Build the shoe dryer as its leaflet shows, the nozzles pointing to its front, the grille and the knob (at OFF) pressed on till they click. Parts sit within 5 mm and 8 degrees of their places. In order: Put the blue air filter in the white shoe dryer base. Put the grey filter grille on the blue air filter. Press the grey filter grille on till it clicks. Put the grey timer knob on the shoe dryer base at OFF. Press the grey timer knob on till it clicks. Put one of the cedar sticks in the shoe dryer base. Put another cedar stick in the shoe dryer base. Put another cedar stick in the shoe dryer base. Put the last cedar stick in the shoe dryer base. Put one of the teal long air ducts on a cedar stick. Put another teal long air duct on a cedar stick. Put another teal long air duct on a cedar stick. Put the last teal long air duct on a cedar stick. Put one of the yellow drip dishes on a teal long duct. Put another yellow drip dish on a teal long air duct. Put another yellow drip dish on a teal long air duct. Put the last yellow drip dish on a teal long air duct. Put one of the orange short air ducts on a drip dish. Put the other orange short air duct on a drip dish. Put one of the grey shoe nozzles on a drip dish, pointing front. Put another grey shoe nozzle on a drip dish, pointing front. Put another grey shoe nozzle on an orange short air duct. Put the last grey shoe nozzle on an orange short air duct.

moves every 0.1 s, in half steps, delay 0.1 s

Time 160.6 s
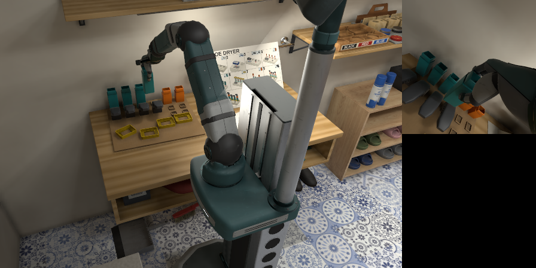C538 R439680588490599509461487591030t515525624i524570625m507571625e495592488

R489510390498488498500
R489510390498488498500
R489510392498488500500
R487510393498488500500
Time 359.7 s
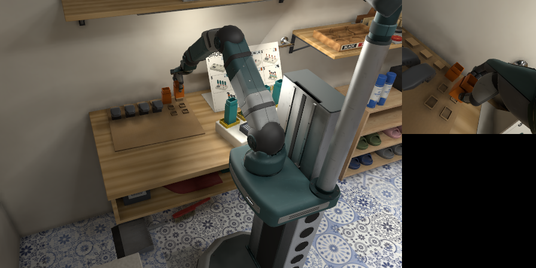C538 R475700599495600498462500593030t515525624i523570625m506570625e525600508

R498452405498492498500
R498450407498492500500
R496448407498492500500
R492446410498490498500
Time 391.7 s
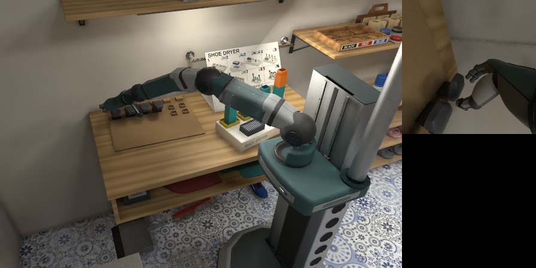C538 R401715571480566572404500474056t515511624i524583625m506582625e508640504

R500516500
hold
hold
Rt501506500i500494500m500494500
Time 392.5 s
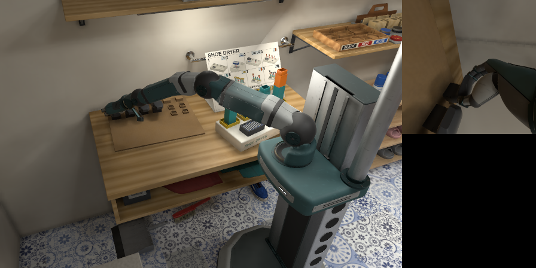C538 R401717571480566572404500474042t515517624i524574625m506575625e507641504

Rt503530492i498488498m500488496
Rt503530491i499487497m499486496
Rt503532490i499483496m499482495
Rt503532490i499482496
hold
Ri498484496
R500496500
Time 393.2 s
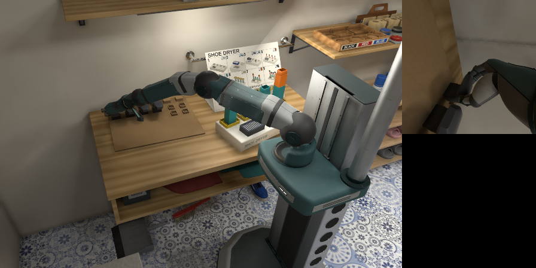C538 R401717571480566572404500474039t515520624i524573625m506574625e507641504

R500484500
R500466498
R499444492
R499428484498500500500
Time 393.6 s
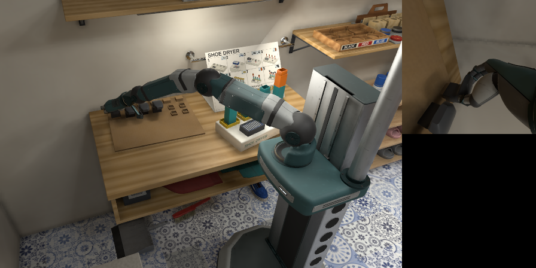C538 R400711571480566572404500473039t515520624i524573625m506574625e508637504

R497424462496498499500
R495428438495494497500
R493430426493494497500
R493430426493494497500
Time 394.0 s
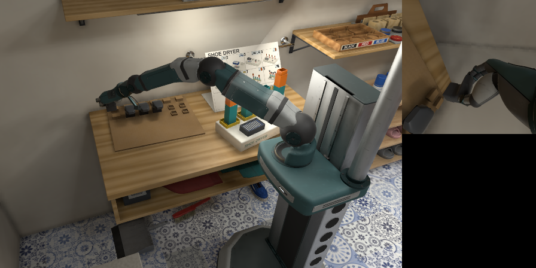C538 R400697561479568570404500471039t515520624i524573625m506574625e510626500

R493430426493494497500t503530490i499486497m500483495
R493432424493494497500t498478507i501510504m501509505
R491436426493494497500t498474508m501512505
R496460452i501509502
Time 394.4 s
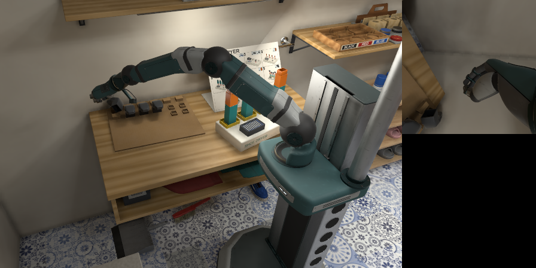C538 R398680543476573565406500466019t516533623i523567625m506566625e514612490

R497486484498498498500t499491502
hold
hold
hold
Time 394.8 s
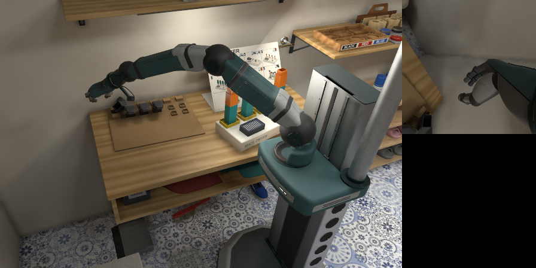C538 R398679541476573564406500465031t515523625i524569625m507570625e514611489

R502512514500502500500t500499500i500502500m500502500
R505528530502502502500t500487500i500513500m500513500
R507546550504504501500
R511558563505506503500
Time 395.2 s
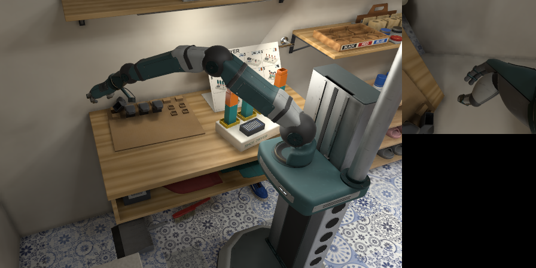C538 R398684547477572565406500467050t515514625i524579625m507580625e513614492

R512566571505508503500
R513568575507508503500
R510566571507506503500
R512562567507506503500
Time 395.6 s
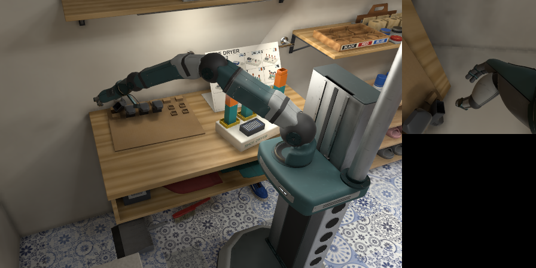C538 R401698563480569569404500472057t515511625i524582625m507583625e511625499

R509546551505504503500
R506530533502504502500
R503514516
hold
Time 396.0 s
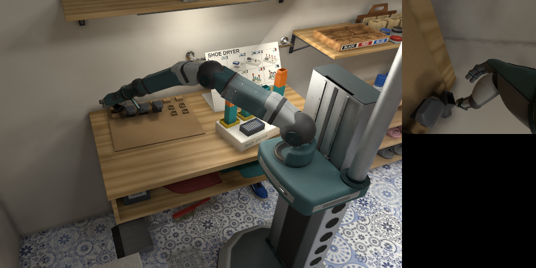C538 R402706571481567571403499475057t515511625i524582625m507583625e510632503

hold
hold
B499500500
B490500500
B476500500
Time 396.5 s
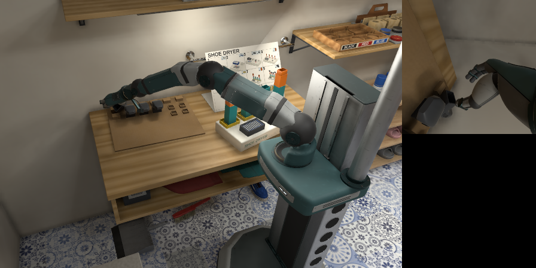C538 R402706571481567571403499475057t515511625i524582625m507583625e511632504

B464500500
B463500500
B473500500
B488500500
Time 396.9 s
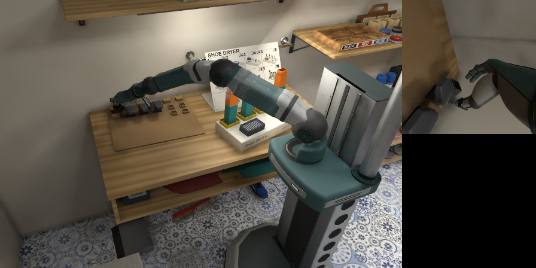C538 R416705576481567571403499475057t515511625i524582625m507583625e524632509

hold
R498502500502500500500
hold
hold
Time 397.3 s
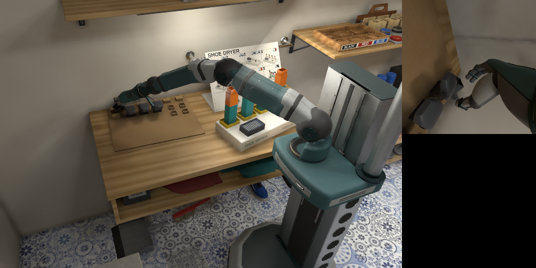C538 R417706576481567572403499475057t515511625i524582625m507583625e524632509

hold
R498514500
R498528500502498500500
R498542500
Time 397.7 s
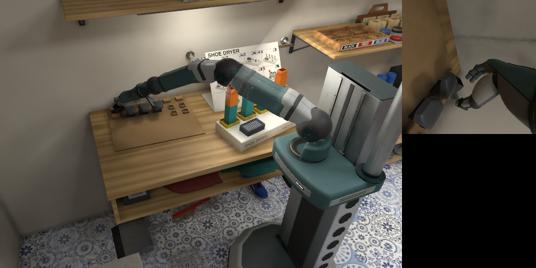C538 R417707577480567572403499475057t515511625i524582625m507583625e524632509

R498546500
R500542500
R500528500
R502514500
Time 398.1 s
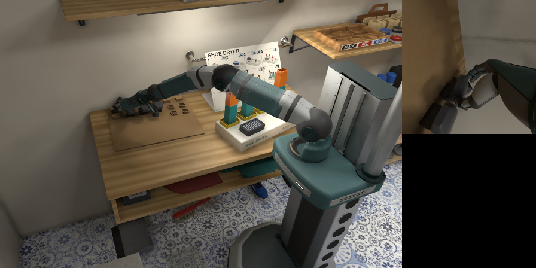C538 R417716577480566572403500474057t515511625i524582625m507583625e523639510

hold
hold
Rt500506500i500494500m500494500
Rt500512500i500488500m500488500
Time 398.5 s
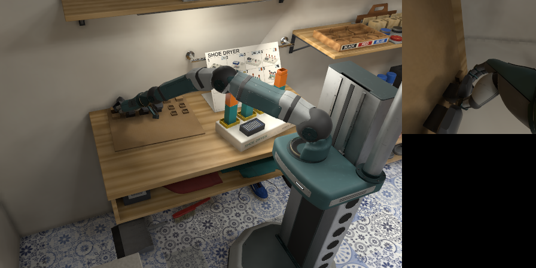C538 R417717577480566572403500474057t515511625i524582625m507583625e523639510

Rt500512500i500489500m500488500
Rt501507499i500498500m500498499
Rt502519496i499495499m499495498
Rt503531491i498489497m499489496
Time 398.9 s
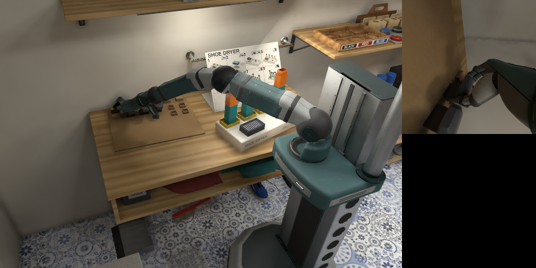C538 R417717577480566572403500474042t515517625i524574625m507574626e523639510

Rt503530491i498486497m499486496
R498500498t503533489i498482495m500482494
hold
hold
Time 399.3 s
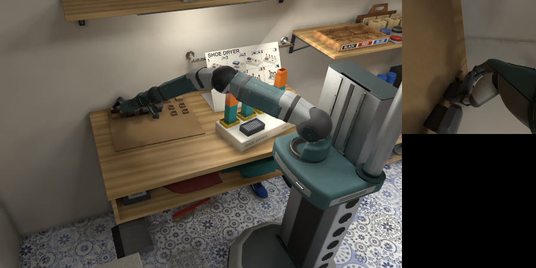C538 R417718577480566572403500474039t514521624i523574625m507575625e522640510

Ri498482496
R500496500
R500482500
R500464500
R500438500t504532490
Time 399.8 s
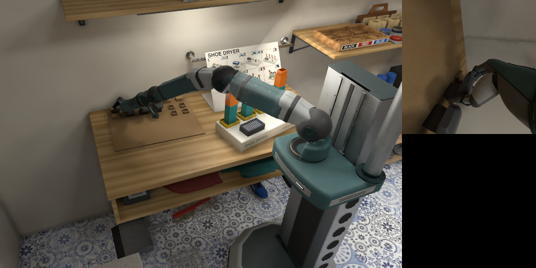C538 R417715577480566572403500474039t514521624i524574625m507575625e523637510

R499420496
R496412478498498500500
R493414459496496501500t503531490i499483496m499484495
R489424437494494499500
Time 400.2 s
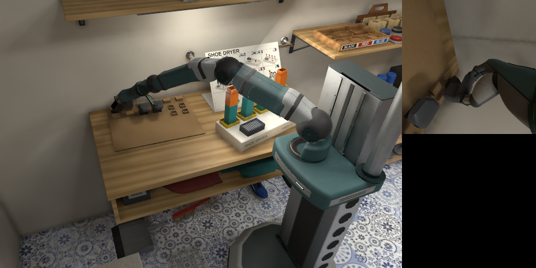C538 R416698574479567572404499473039t515520624i524574625m507575625e526625507

R486434421491494497500
R485438413492492499500t503530491i498484496
R485440411492492499500t503529491
R485440411492492499500
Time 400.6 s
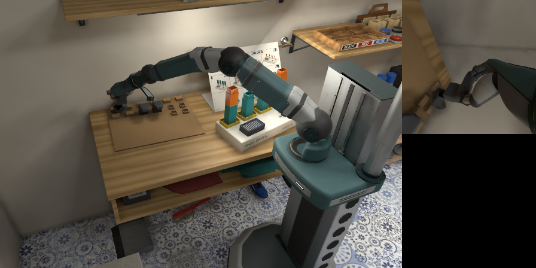C538 R413684557476570567405498468039t515520624i525574625m507575625e528614498

R485440413491492497500
R486442417491492497500i498485497
R485446424494494499500
R488458441494496501500
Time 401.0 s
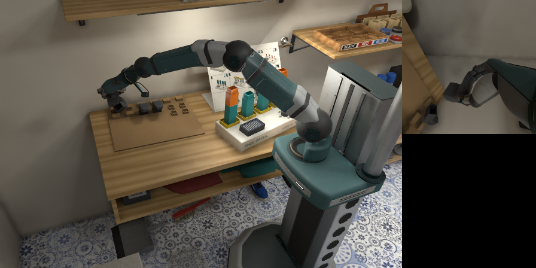C538 R410672539474574561407497463039t515520624i525573625m507575625e530607491

R493472461496496499500
R497486480
Rt502528492m499485496
hold
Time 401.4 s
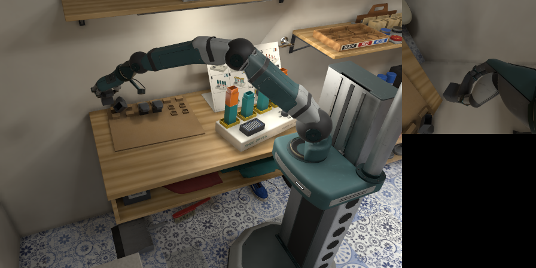C538 R409667531473576559408497461039t515520624i525573625m507575625e531606489

hold
B499500500
B495500500
R500500500t502527493i498486497m500486496 B488500500
